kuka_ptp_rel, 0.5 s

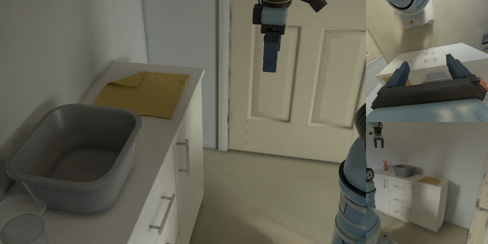R joints -9 -19 8 116 3 83 16, 463 113 815, 0 0 -100, 0 100 0, 94. Camera 411 1043 1292, 23 -78 -58, -97 -25 -4

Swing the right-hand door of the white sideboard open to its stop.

PTP_REL {A1 1.84, A2 0.15, A3 -2.85, A4 3.36, A5 2.42, A6 -4.14, A7 0.53}
